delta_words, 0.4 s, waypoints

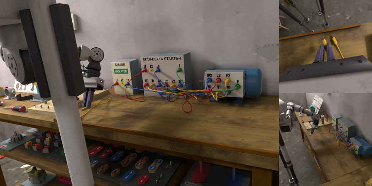R -257 283 931, -23 87 -44, -89 0 46, 10. Base. Camera 343, -3 26 96, 99 11 0

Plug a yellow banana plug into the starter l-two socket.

R right 6 up 12 away 3 cw 5 close 10 B500500500
